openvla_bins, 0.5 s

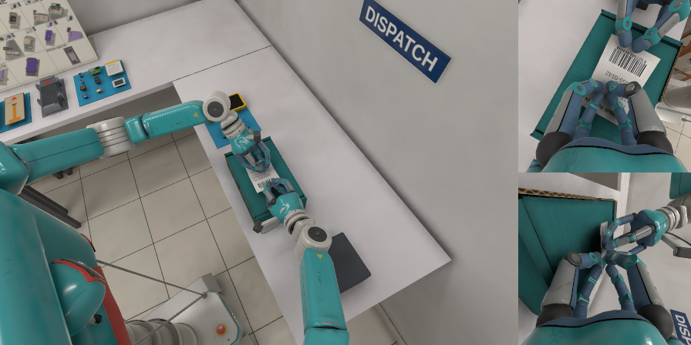R 36 37 777, -38 -57 73, 51 -79 -35, 12, tips 0 -14 123, 10 0 122, 0 11 122, -14 0 122. L 9 -17 826, 56 73 39, -9 52 -85, 8, tips 0 11 124, 11 0 123, 0 -10 123, -11 0 123. Base. Camera 792, -6 -51 -86

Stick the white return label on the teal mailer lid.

129 130 126 128 128 128 27 128 127 128 130 128 128 128 130 129 127 128 128 128 128 128 128 128 128 30 128 128 128 128 128 128 128 127 128 128 128 128 128 128 128
